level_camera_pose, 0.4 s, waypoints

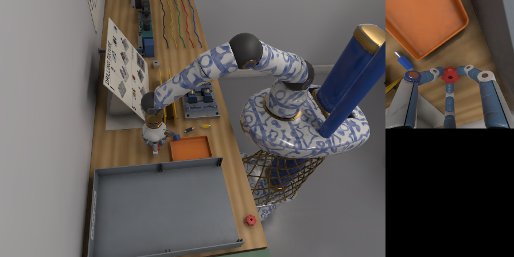R -81 885 580, 1 100 0, -81 1 -59, 28, tips 0 -21 145, 20 12 146, -19 11 146. Base. Camera 910, 6 79 61, 100 -7 0
R480721395501600500419501441028t500500500i500500500m500500500 B500500500

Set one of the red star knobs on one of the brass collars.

R483710402500600500429500430014t500520490i474484484m526485483
